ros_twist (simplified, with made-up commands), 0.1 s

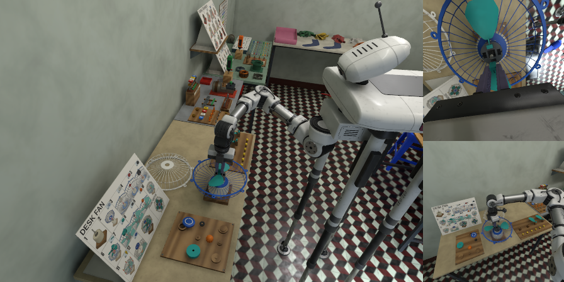R 670 51 180, 0 0 -100, -98 20 0, 13. Base. Camera 732 970 1044, -1 -79 -61, -100 -2 5

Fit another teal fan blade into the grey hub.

twist: {linear: {x: 0.000, y: 0.000, z: 0.000}, angular: {x: 0.00, y: 0.00, z: 0.00}}
gripper: {position: 0.000}
cmd_vel: {linear: {x: 0.000, y: 0.000}, angular: {z: 0.00}}
